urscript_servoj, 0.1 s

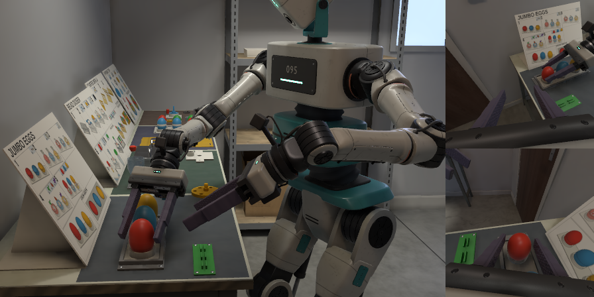R joints 59 -9 -56 48 -141 42 3, 682 166 859, 57 53 -63, 68 -73 0, 72. L joints 54 60 -43 72 -73 57 -48, 648 368 967, 61 -55 -58, -67 -75 0, 72. Torso joints 341. Base. Camera 1081 1181 1325, -50 -83 -24, -86 51 1
servoj([1.0276, -0.1553, -0.9788, 0.8335, -2.4532, 0.7390, 0.0578]) # right
rq_move(111) # right
servoj([0.9408, 1.0509, -0.7431, 1.2488, -1.2742, 0.9959, -0.8425]) # left
rq_move(112) # left
set_torso([0.341])
set_base([0.000, 0.000, 0.0000])

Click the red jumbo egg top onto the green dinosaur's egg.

servoj([1.0306, -0.1437, -0.9776, 0.8643, -2.4571, 0.7601, 0.0720]) # right
servoj([0.9406, 1.0512, -0.7431, 1.2497, -1.2743, 0.9955, -0.8421]) # left
set_base([0.000, 0.000, 0.0002])
